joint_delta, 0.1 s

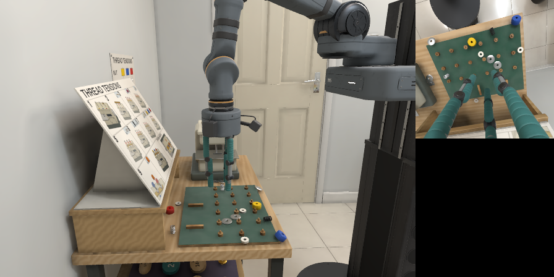R joints -32 19 58 114 -5 9 -17, 515 154 104, 0 -1 -100, -50 87 -1, 44. Torso joints 865. Base. Camera 561 832 413, -2 -96 -26, -100 2 -2

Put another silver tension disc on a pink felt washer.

R480473556442511497503500
